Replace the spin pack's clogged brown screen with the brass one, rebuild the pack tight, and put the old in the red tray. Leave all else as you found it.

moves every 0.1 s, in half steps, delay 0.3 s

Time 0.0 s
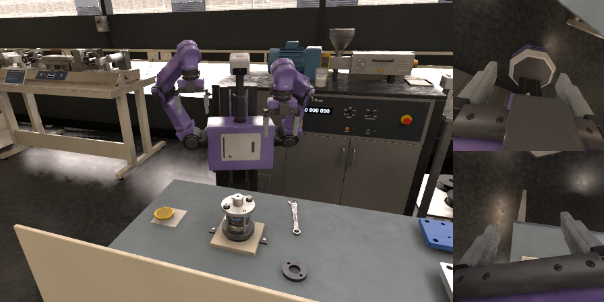C525 R463582520500600500600500502094e423572579 L543596493500600500400500498094e576575562

hold
R500498500 L500498500
R500492500e500492500 L500490500e500492500
R500482500e500482500 L500482500e500482500
R500468500e498468499 L500470500e502468501
R500458500e498458499 L500458500e502456501
R500446500e500448500 L500446500e500448500
R502438501e507440504 L500436500e496444499
R502430501e515434507 L500430500e493444496
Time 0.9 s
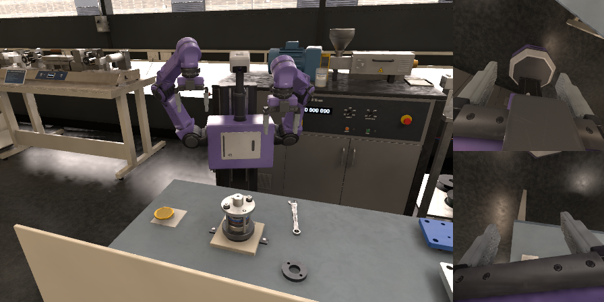C525 R463579520500600500600500502094e423570579 L543593493500600500400500498094e576573562

R502430501e512436508 L500432500e494442498
R500432500e507436504 L500434500e496442499
R500438500e502440501 L500438500e499440502
R498440499e500442500 L500440500e499440502
R500440500e498442499 L500440500e500440500
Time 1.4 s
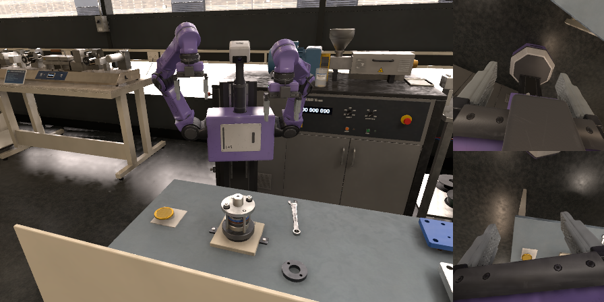C525 R463566520500600500600500502094e425558580 L543580493500600500400500498094e575562562

R500438500e498440499 L500438500e500440500
R500438500e497440500 L500438500e500438500
R499438502e497440500 L500438500e500438500
R499438502e497440500 L500438500e500438500
R500436500e500438500 L500436500e500438500
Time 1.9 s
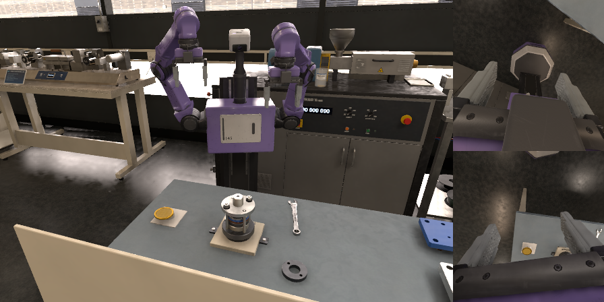C525 R463554520500600499600500502094e425546580 L543568493500600500400500498094e575550562

R500436500e500438500 L502436501e500438500
R500436500e500438500 L502436501e500438500
R500438500e500440500 L500438500e502438501
R500438500e500440500 L499440502e500438500
R500440500e500440500 L499440502e502440501
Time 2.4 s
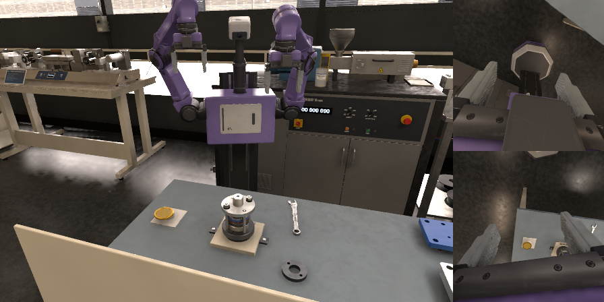C525 R463542520500600499600500502094e425534580 L543556493500600500400500498094e575538562

R500438500e500442500 L500440500e500440500
R500438500e500440500 L500438500e500440500
R500438500e500440500 L500440500e500438500
R500440500e500440500 L500440500e500440500
R500442500e498442499 L500442500e500440500
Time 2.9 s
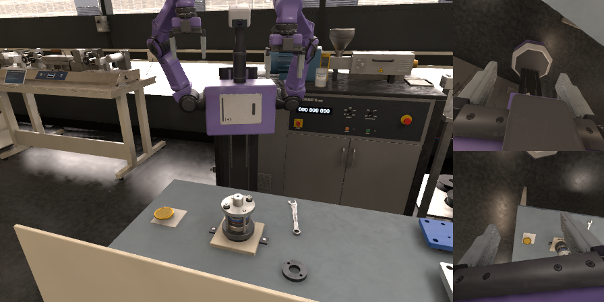C525 R463530520500600500600500502094e425522580 L543544493500600500400500498094e575526562

R502442501e500442500 L500440500e500442500
R502444501e496444499 L500444500e502442501
R502450501e488448495 L500450500e506440502
R499460502e482456493 L500460500e507446504
R499472502e487468494 L500472500e507460504
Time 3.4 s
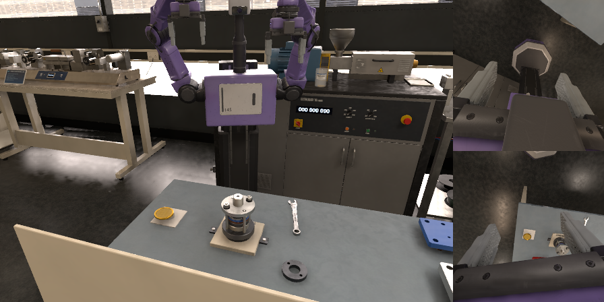C525 R463518520500600500600500502094e425510580 L543532493500600500400500498094e575514562

R498484499 L500484500
hold
hold
hold
hold
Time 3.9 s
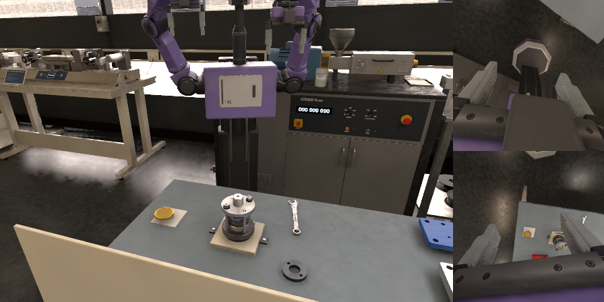C525 R463512520500600500600500502094e423502579 L543526493500600500400500498094e576505562

hold
B502500501
B508500504
B518500508
R501500496 B528500514
B539501519
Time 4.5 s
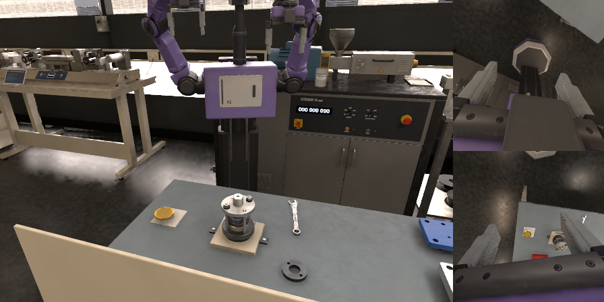C525 R463512520500600500600500502094e423502579 L543525493500600500400500498094e576504562

B548501524
R504502493 B556501527
L503500497 B562502529
B568502533
L503500500 B572502534
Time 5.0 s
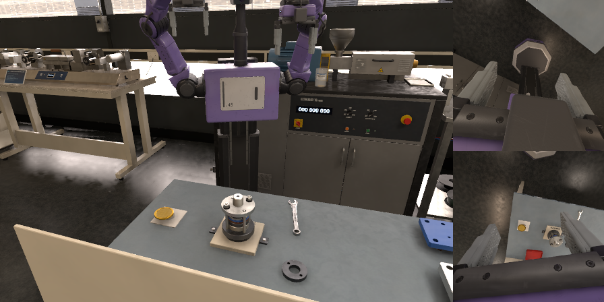C525 R469511500500600499600500508094e427502552 L551525477500600500400500492094e581504546

B575502534
B576503536
B575503536
B573502534
B569502531
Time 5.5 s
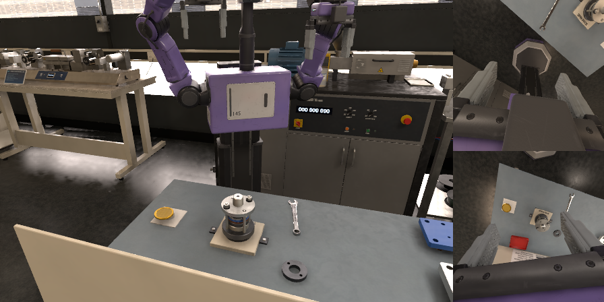C525 R485512461500600500598500519094e438502507 L569525448500600500402500481094e591504520

B564502530
B557502528
B550501523
B541501518
R496498507 L496496505 B531501514
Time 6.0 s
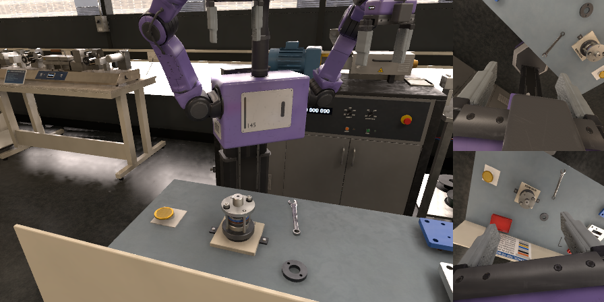C525 R504512427500600500596500529094e450502473 L589525423500600500404500470094e601504500

B520500510
B510500504
B503500495
B500500481
L497498503 B499500463
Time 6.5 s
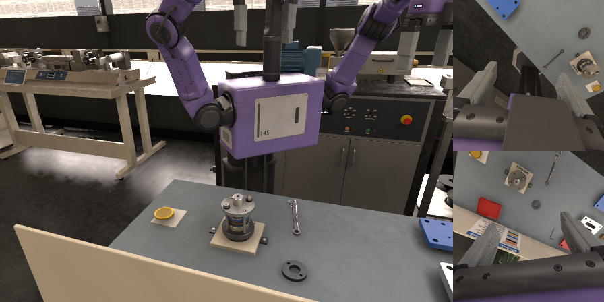C525 R517512407500600500594500535094e460502450 L602526409500600500407500464094e609504486

B500500447
R495502496 L494502495 B500500435
R494500498 B500500426
L496500499 B500500423
B500500425
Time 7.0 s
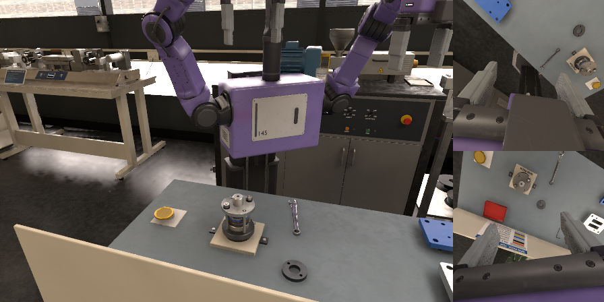C525 R508511410500600500596500527094e454502456 L593525404500600500404500472094e606504479

B500500431
B500500441
B500500455
L503500500 B500500472
L504500501
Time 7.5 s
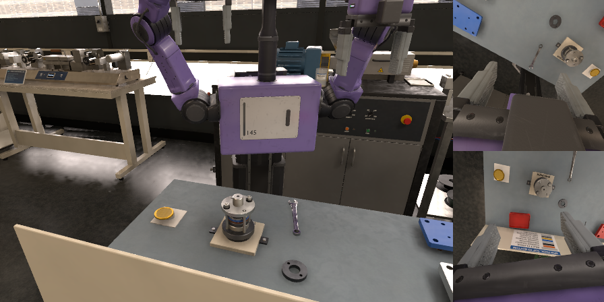C525 R482511419500600500600500502094e442502477 L562525392500600500400500498094e595504461

R506500500 L507500501
L507500501
hold
hold
hold
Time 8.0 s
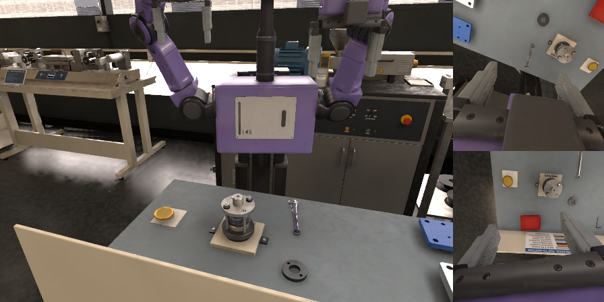C525 R473511423500600500600500493094e440502485 L551525389501600500400501507094e590504455

hold
hold
hold
R507514498500506500460
R514532496500516500460
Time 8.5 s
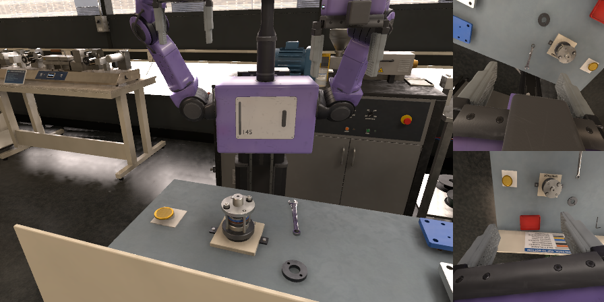C525 R474512423500600500600500493094e440502485 L552525389500600500400500506094e591504455

R525562493500528500460
R535586490500540500466e456528475
R544608486500550500500e457530473
R550622485500556500500e459534465
R554630483500560500500e466534460
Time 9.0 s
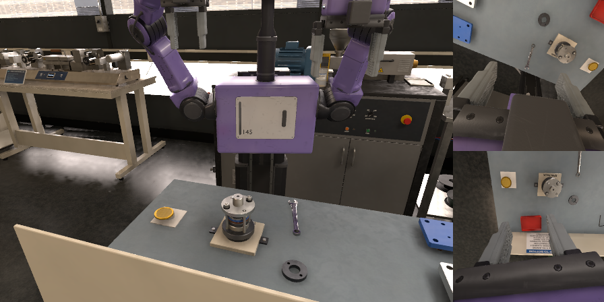C525 R476515423500600500599500487049e437503484 L552525389500600500400500506094e591504455

R556632485498562499500e476530461
R556634485498562499500e488522465
R556634485500562497500e499514470
R554634483500562497500e511508469
R554634483501562498500e520504467
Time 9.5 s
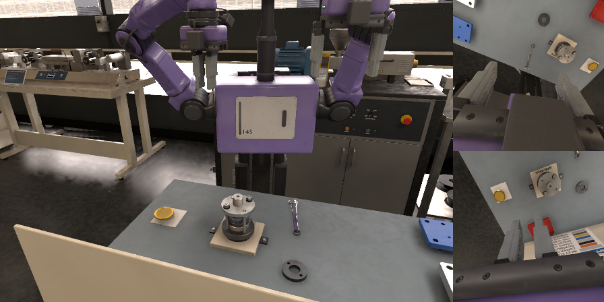C525 R486541419499600500585501448020e429510476 L552525389500600500400500506094e591504455

R554632483500564500500e529502464
R556634485500564500500e540496463
R556634485498564499500e553490464
R553632485498560499500e560490462
R544626486498552499500e557496459
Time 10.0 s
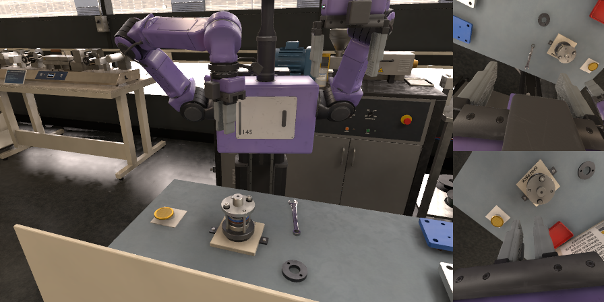C525 R497568416500600500556501417020e434511469 L552525389500600500400500506094e591504455

R535618490500542500500e549506458
R521596494500526500500e534510464
R511572496500514500500
R503542497
R500520500
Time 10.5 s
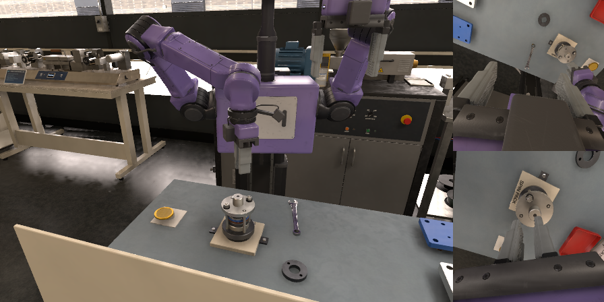C525 R506590414500600500525500403020e443510463 L552525389500600500400500506094e591504455

hold
hold
hold
R509512502
R515524505
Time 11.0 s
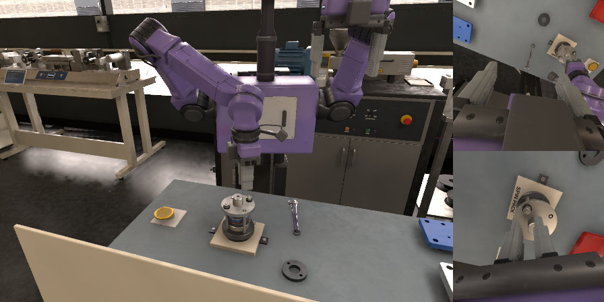C525 R507600413500600500520500402020e445512459 L552525389500600500400500506094e591504455

R519538506
R515544505e532498491
R510544504e529498491
R504538501e522498493
R502526501
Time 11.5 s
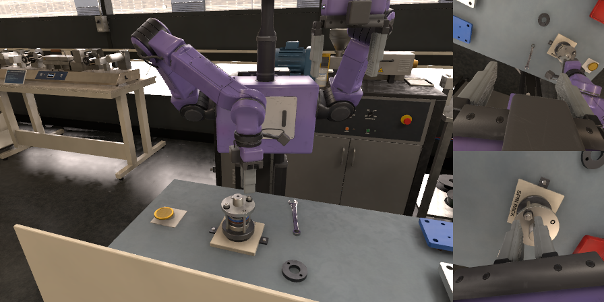C525 R509604414500600500519500402020e447512458 L552525389500600500400500506094e591504455

hold
hold
hold
hold
R500500500500498500480
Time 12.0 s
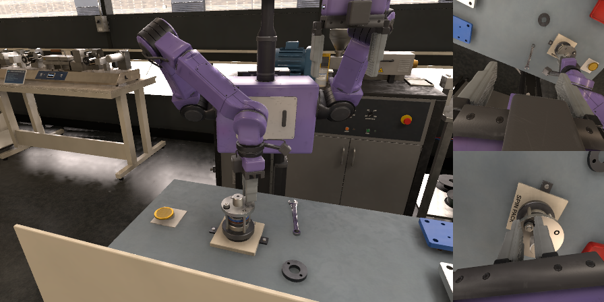C525 R510610414500600500519500402020e451512456 L552525389500600500400500506094e591504455

hold
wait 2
R499500502500474500500
R500500500500426500500e468526482
R500500500500378500500
R500500500501350498500e441560462
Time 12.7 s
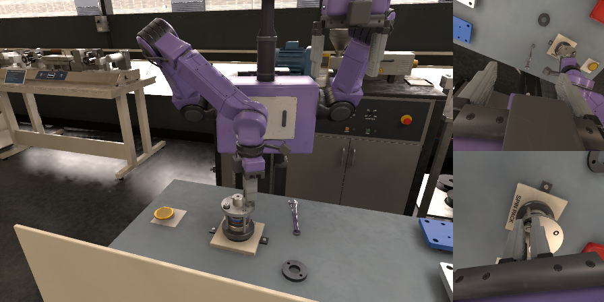C525 R510610414500600500520500402012e451512456 L552525389500600500400500506094e591504455

R500500500501338498500
R500500500501336498500e443570461
R500500500501334498500
R501500498500334500500e454572468
R501500498501334498500
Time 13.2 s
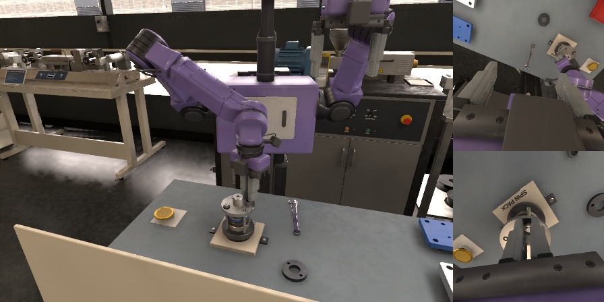C525 R510610414500600500586500449012e442522450 L552525389500600500400500506094e591504455

R503500500500334497500e465572473
R503500500500334497500
R503500500500334497500e474568478
R503500500500334500500e481568479
R504500501500334500500
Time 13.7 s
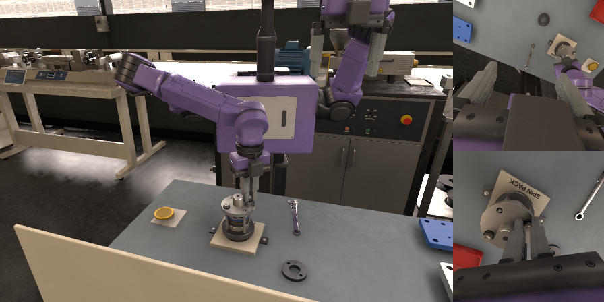C525 R510610414499600500589500546012e435532445 L552525389500600500400500506094e591504455

R504500501501334498500e486566483
R504500501501334498500
R506500502501334498500e489566485
R506500502501334498500
R505500504501334498500e495568488
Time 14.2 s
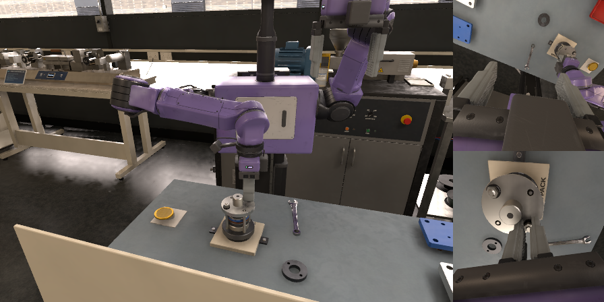C525 R509610414499600500497500600012e431545441 L552525389500600500400500506094e591504455

R505500504501334498500
R505500504501334498500e501568490
R505500504501334498500
R503500503501334498500e504566493
R502500504501334498500
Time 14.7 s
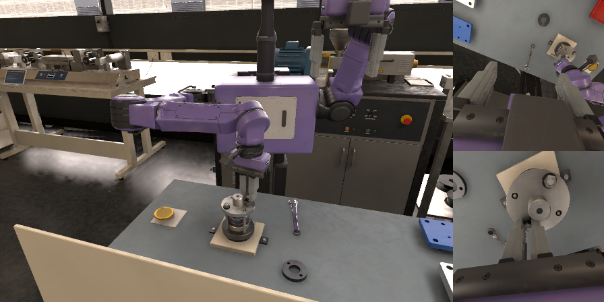C525 R510610414499600500409500541012e430557439 L552525389500600500400500506094e591504455

R502500504501334498500e510564495
R502500504501332498500e514568496
R502500504500332500500
R502500504500334500500e517568499
R500500503500362500500
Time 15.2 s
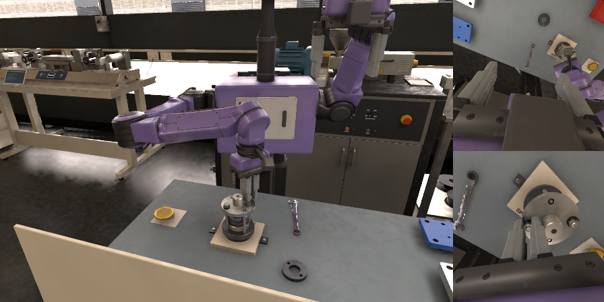C525 R510610414500600500423500436012e431569437 L552525389500600500400500506094e591505455

R500500503500408500500
hold
hold
hold
hold
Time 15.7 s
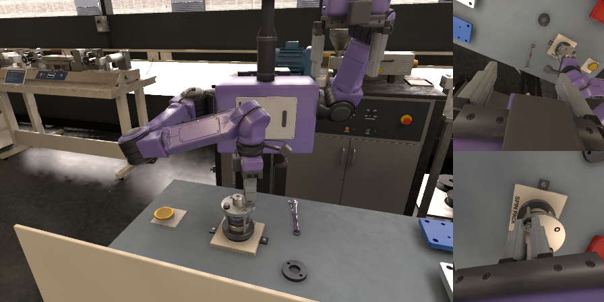C525 R510609414500600499513499401012e433580437 L552525389500600500400500506094e591504455

R502500501501500498510
R502500501501500498507
hold
hold
R500496500500504500500
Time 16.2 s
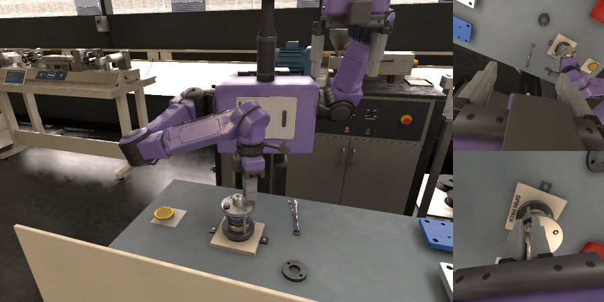C525 R510609414500600500520500402017e434581437 L552525389500600500400500506094e591504455

R500484500500522500500
R499470502500550500500
R500466500500588500500e490438496
R500472500500622500500e487430499
R500484500502644501500e487432502
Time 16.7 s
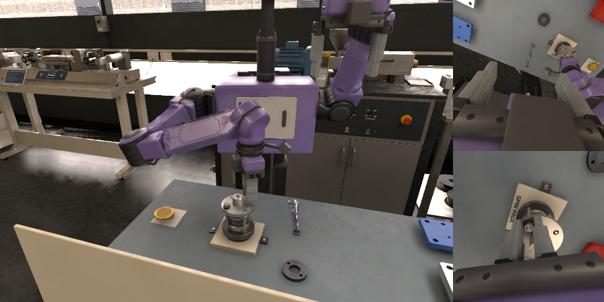C525 R510609414500600500518500402019e434580437 L552525389500600500400500506094e591504455

R500492500500656500500e490432505
R500496500500660500500e488436508
R498498499500660500500
R498500499500660500500e494438510
R500500500500660500500
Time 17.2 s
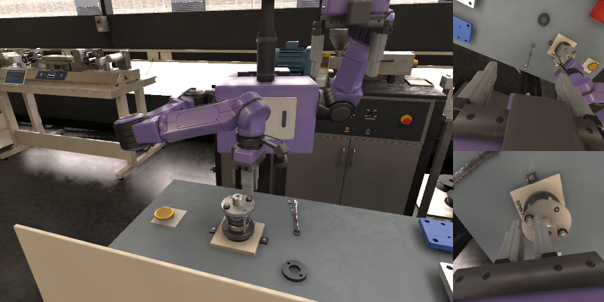C525 R510604414500600500445500417019e431568437 L552525389500600500400500506094e590505455

R500500500500660500500e498442511
R500498500500660500500
R500498500500658500500e505442512
R500500500500658500500
R500500500500658500500e507440517
